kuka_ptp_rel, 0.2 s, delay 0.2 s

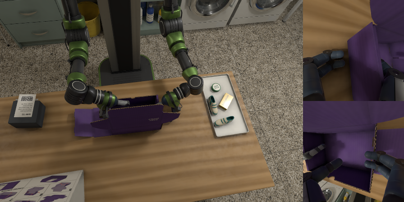R joints 0 17 91 61 -92 95, 602 -75 81, 20 35 -91, 7 -94 -35, 47, tips 0 -33 129, 12 32 131, -12 31 131. L joints 9 13 78 76 -85 60, 632 116 24, 49 -51 -71, -21 -86 47, 66, tips 0 56 147, 12 -29 130, -12 -26 130. Torso joints 653. Base. Camera 973 -37 1010, -41 12 -91, 16 98 6

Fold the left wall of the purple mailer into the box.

R: PTP_REL {A1 0.02, A2 -0.08, A3 0.15, A4 0.02, A5 -0.04, A6 0.03}
R: GRIP(52.5)
L: PTP_REL {A1 0.02, A2 -0.30, A3 1.89, A4 -0.15, A5 -0.39, A6 1.51}
L: GRIP(56.4)
L: SET_thumb({thumb_x 0.0, thumb_y -2.3, thumb_z -0.8})
